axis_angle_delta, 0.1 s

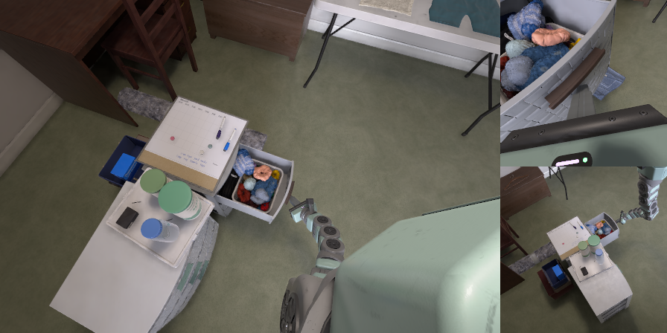R 106 -346 108, 49 -55 -67, -74 -67 0, 0. Base. Camera 233 -54 1173, 9 -35 -93, -97 -24 0

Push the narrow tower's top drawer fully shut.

position: 2.3 -0.4 0.0; rotation: 0.12 -0.54 0.84 0.9; gripper: 0.0
base: 0.0 0.0 0.0
